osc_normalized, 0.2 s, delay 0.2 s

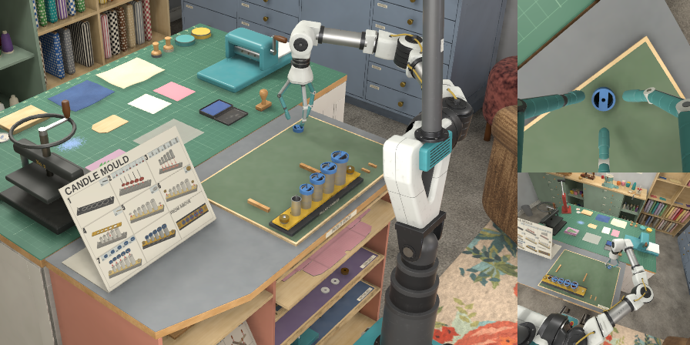R 635 -241 918, 0 0 -100, -91 -41 0, 58, tips 0 -35 199, 31 18 199, -30 18 200. Base. Camera -804 1681 2275, 54 -64 -55, -76 -65 1

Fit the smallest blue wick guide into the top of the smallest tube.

[0.000, -0.002, -0.122, 0.000, 0.000, 0.000, 0.45, 0.000, 0.016, 0.000, -0.013, -0.006, 0.000, 0.013, -0.009, 0.000, 0.000, 0.000, 0.000]
